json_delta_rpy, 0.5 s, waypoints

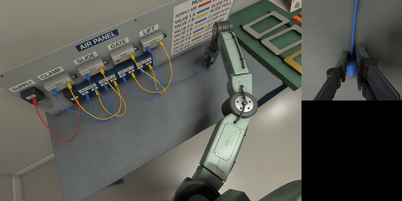R 715 -495 22, 0 -3 -100, 99 13 0, 13. Base. Camera 338 38 753, 42 -15 -89, -48 -88 -8

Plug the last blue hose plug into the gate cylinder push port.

{"arm": {"position": {"x": -58.2, "y": 130.9, "z": 105.5}, "rotation": {"roll": 4.8, "pitch": -2.0, "yaw": 22.5}, "grip": 0.00}, "base": {"forward": -0.1, "left": 0.0, "turn_left": 0.0}}
